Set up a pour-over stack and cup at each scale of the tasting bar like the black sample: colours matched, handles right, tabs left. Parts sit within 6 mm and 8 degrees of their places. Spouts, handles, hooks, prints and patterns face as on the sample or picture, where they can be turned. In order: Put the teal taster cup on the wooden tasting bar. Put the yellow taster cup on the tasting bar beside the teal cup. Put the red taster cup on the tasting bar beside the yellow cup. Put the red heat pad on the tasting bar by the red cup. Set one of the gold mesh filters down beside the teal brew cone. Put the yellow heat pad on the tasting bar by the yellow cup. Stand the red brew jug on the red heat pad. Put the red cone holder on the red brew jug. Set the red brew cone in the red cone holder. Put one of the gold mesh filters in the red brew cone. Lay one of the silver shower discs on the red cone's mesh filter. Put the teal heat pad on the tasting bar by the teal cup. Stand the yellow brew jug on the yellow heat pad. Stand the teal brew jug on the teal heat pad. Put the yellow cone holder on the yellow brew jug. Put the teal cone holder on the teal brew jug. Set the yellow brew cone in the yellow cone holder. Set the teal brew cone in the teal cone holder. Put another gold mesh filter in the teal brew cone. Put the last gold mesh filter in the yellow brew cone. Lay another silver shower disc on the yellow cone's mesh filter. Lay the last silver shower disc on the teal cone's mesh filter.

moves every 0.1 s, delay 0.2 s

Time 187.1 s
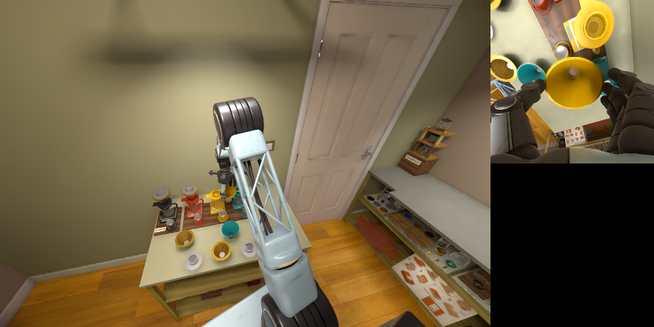C535 R467687441501600502522498598105t500438676i530572678m500567679r470572678e493545355

R460498529
R472511520
R486519511
R496515503
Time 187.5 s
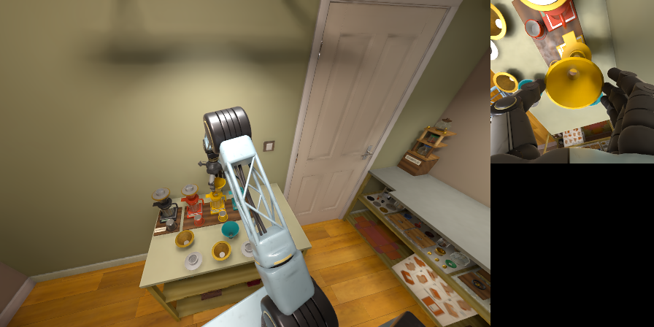C535 R450683453501600502522498598105t500438676i530572678m500567679r470572678e485554361

hold
hold
hold
hold
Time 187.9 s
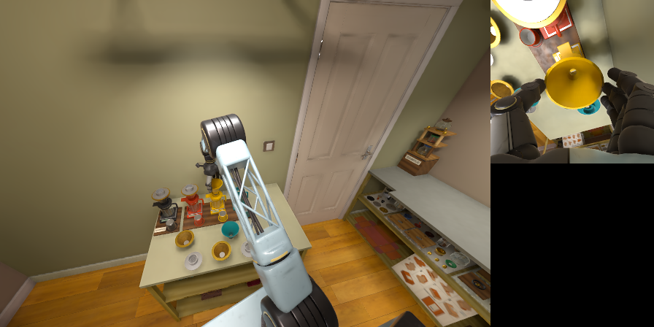C535 R448688454501600502522498598105t500439676i530572678m500567679r470572678e484557362

R501500500
R501501500500500501500
R501503500
R500504500
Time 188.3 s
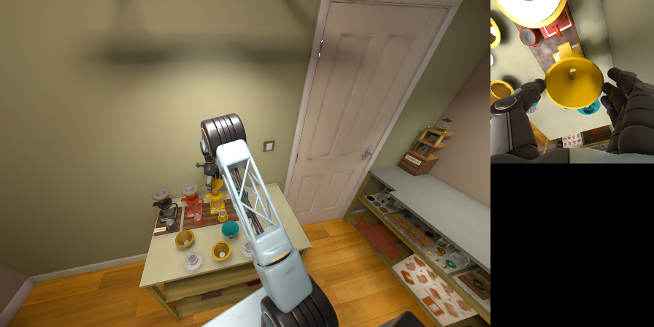C535 R448688454501600502522498598105t500439676i530572678m500567679r470572678e484557362

R500505500
R500505500
R500506500
R500506500
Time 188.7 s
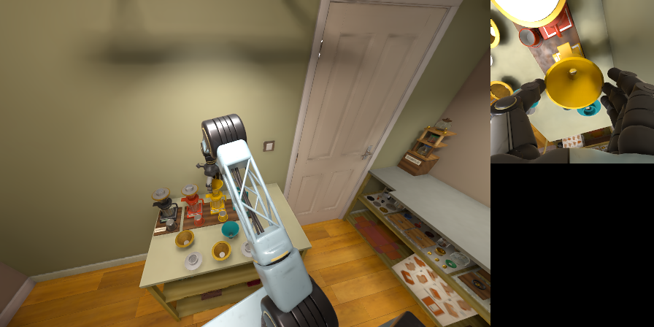C535 R448690455500600502522498598105t500439676i530572678m500567679r470572678e484557363

R500506499
R500505499
R500505500
R500505500
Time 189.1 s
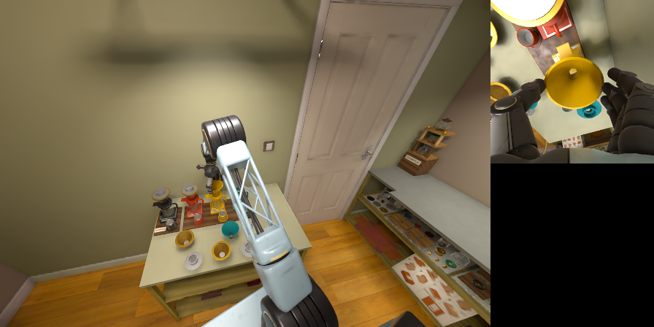C535 R448693454500600502522498598105t500439676i530572678m500567679r470572678e484559364

R500506500
R500505500
R500499500
hold
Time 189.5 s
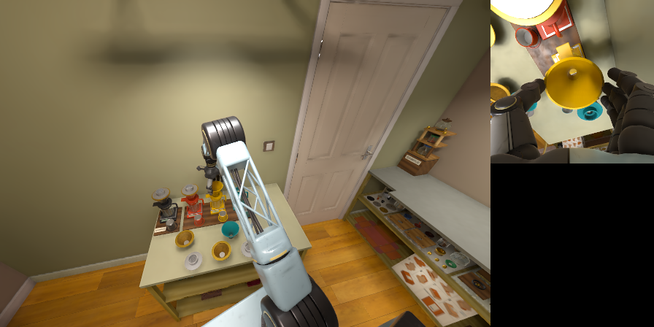C535 R448695455500600502522498598104t500439676i530572678m500567679r470572678e483560365

hold
hold
hold
hold
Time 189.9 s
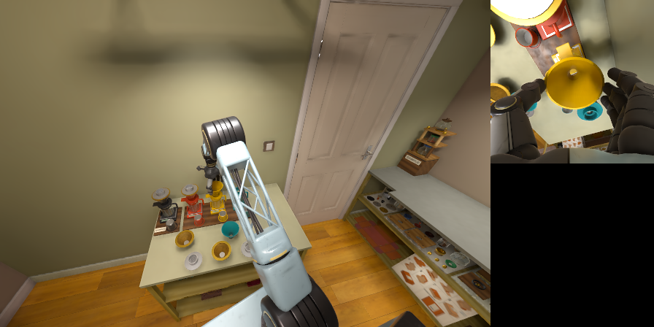C535 R448694454500600502522498598105t500439676i530572678m500567679r470572678e483559364

Rt500506500m500492501
R500499500t500501500m500498500
Rt500499500m500501500
Ri500501500r500501500
Rt500499500i500502500r500502500
Rt500499500i500502500m500501500
Rt500496500i500505500m500503500r500505500
R501497500t500488500m500506500
R501486499t500488500i500502500r500502500
R502474496i500499500m500502500r500499500
R508469483499504500500t500495500i500498500r500498500
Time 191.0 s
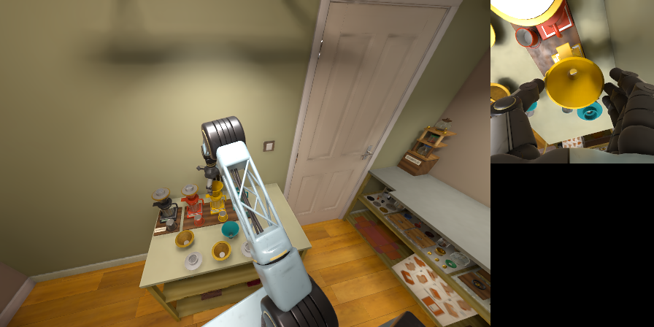C535 R448694454500600502522498598115t500434676i530576678m500572679r470576678e484559364

R516473468499507500500t500497499m500500499
R523486456500511500500
R525499451500513500500
R525511449499514499500t500499500
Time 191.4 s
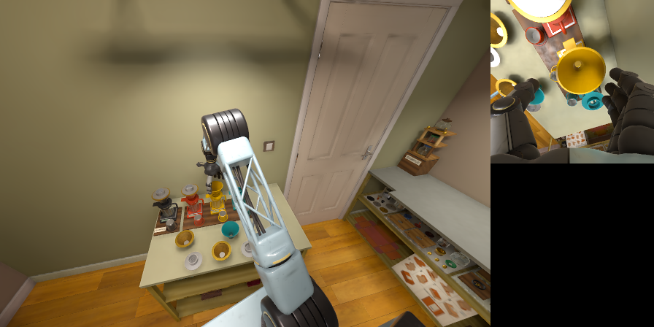C535 R452683446500600502528498596126t500425676i530575678m500574678r470575678e488546354

R525515450499514499500
R524518451499514499500
R524520452499514500500
R523526454499514500500
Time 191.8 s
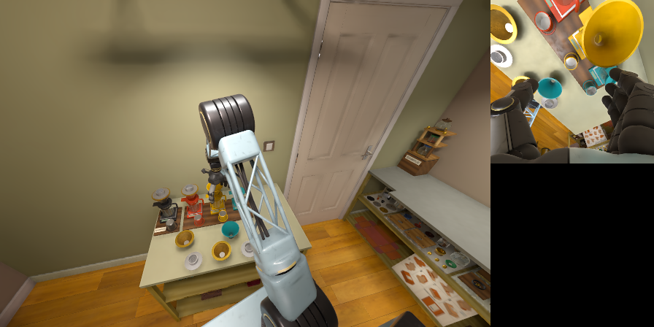C535 R462687426500600502547498588127t500424676i530575678m500575678r470575678e490537343

R522530456499514499500
R520535460499514499500
R517540465500514499500
R514545474500513500500
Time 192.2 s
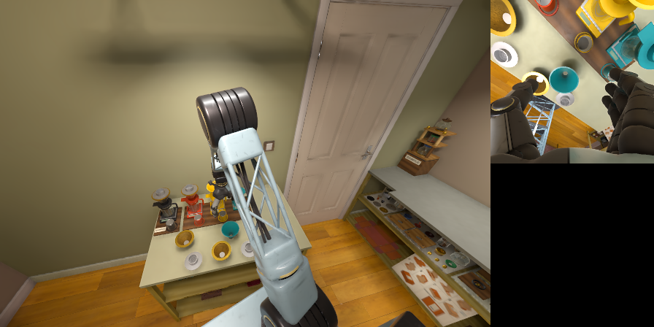C535 R471697407501600502563498577128t500423676i530575678m500575678r470575678e489535340

R510546481500512500500
R506540489500510500500
R503530494500508500500
R500516498
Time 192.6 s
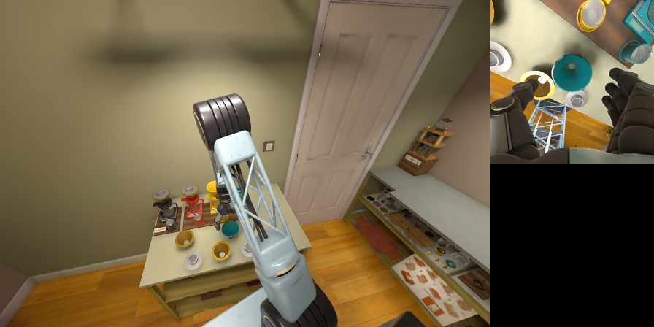C535 R477715397501600501576498565128t500423676i530575678m500575678r470575678e485543348

hold
hold
hold
hold
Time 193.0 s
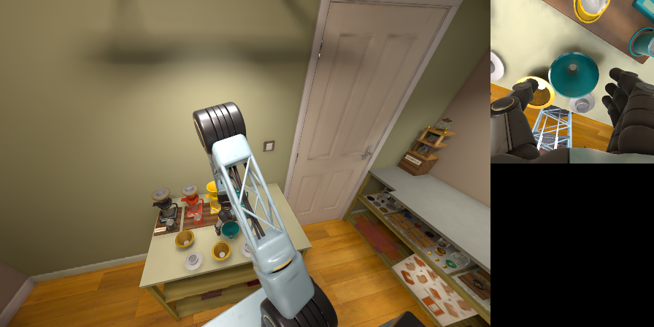C535 R477721396501600501579498561128t500423676i530575678m500575678r470575678e484545350

R500508502t500502500i500499500m500498500r500499500
R500517503
R500521503t500509502i500496501m500495501r500496501
R500518501t500501500i500498500m500499500r500498500
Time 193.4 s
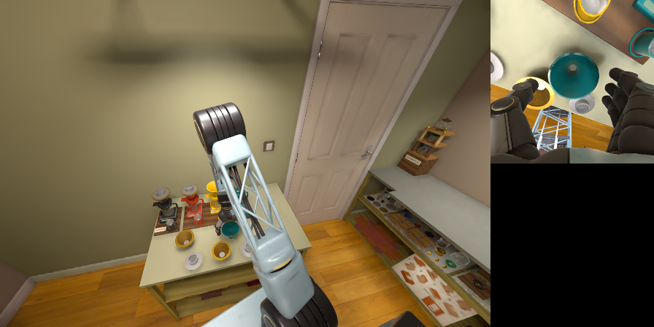C535 R477724397501600501579498561125t500425676i530574678m500573678r470574678e483548353

R500511499t500505501i500497501m500496501r500497501
R500504500500500500500t500497499i500500499m500501500r500500499
Rt500501500i500499500m500499500r500499500
Rt500497499i500501499m500502499r500501499
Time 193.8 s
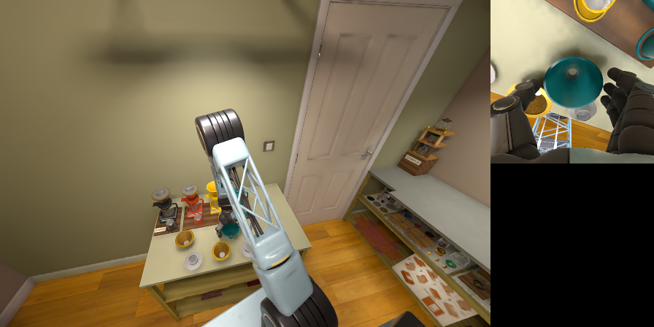C535 R477730397501600501579498561119t500428677i530572679m500570678r470571679e482552356

Rm500501500
Rt500509501m500489501
hold
Rt500509501m500490501
Rt500507499m500490500
